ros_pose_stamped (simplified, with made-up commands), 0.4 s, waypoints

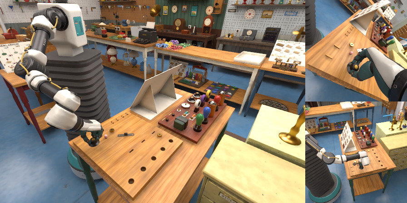R 361 -542 65, 0 0 -100, 51 86 0, 23, tips 15 26 124, 24 62 125, 7 65 125, -10 42 56, -22 41 51. Base. Camera 711 -1028 597, -13 85 -51, 99 16 1
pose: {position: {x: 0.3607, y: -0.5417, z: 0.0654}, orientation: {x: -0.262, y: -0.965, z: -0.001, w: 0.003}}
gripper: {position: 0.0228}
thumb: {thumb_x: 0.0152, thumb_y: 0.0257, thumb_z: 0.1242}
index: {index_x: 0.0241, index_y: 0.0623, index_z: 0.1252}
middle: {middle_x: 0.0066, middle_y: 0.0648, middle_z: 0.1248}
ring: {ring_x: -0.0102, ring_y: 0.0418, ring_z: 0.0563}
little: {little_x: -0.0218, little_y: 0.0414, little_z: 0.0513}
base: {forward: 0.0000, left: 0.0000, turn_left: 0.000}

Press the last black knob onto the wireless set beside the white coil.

pose: {position: {x: 0.3598, y: -0.5417, z: 0.0657}, orientation: {x: -0.262, y: -0.965, z: -0.001, w: 0.001}}
gripper: {position: 0.0079}
thumb: {thumb_x: 0.0160, thumb_y: 0.0355, thumb_z: 0.1221}
index: {index_x: 0.0226, index_y: 0.0581, index_z: 0.1244}
middle: {middle_x: 0.0065, middle_y: 0.0603, middle_z: 0.1231}
ring: {ring_x: -0.0102, ring_y: 0.0419, ring_z: 0.0561}
little: {little_x: -0.0214, little_y: 0.0414, little_z: 0.0513}
base: {forward: 0.0283, left: 0.0124, turn_left: 0.111}
